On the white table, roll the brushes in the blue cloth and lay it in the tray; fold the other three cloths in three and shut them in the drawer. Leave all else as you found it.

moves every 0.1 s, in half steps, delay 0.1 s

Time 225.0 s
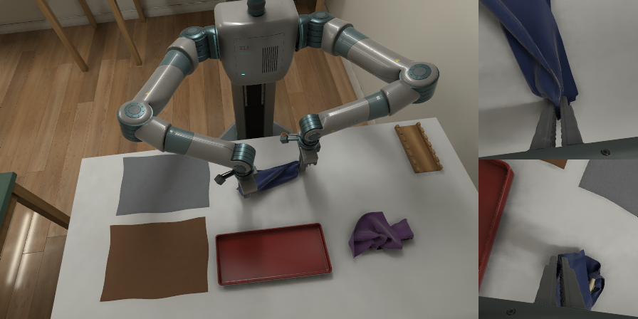C559 R495756366500600500466500594007e416673393 L550764399500600500488500599008e628670421

hold
R500500500
hold
hold
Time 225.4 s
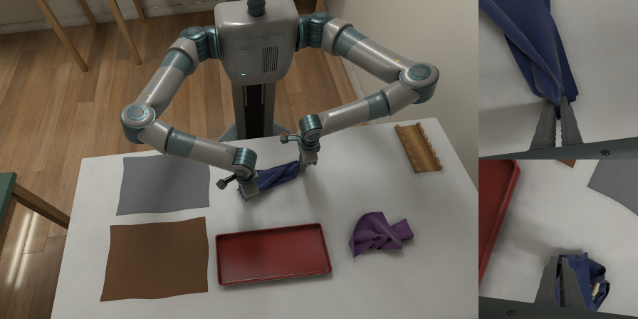C559 R496758364500600500463500593007e417674392 L550764399500600500488500599008e628671421

hold
L500498500500500500496
hold
L499498502500500500510
hold
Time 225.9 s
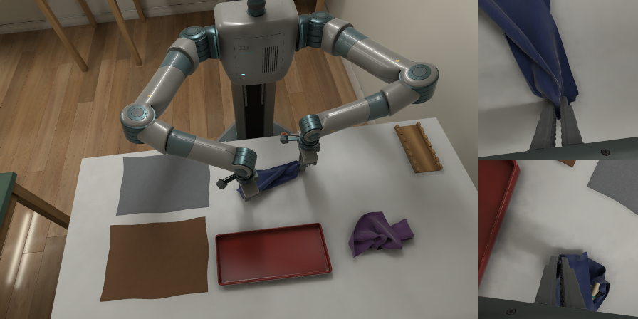C559 R496758364500600500463500593007e417674392 L550764399500600500488500599008e628671421

hold
hold
L499498502500500500511
L499496502
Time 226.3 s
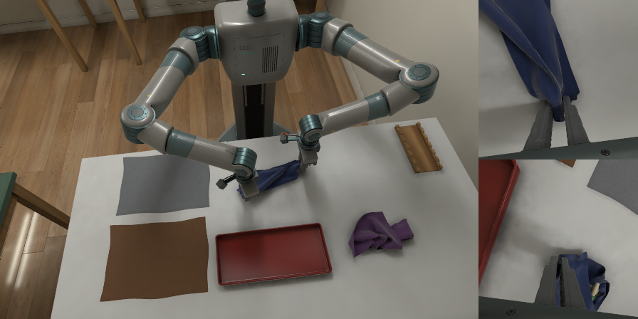C559 R496758364500600500463500593007e417674392 L550764399500600500488500599029e628671421

L499496502500500500506
L501494503
L501494503
L500488504
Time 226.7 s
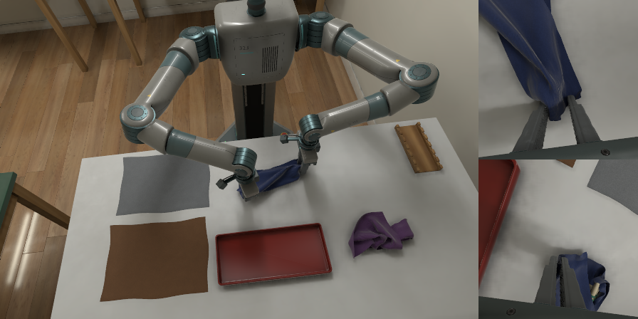C559 R496758364500600500463500593007e417674392 L550764399500600500488500599035e628670421

L500482506500500500503
L498470510
L499458513
L498450514
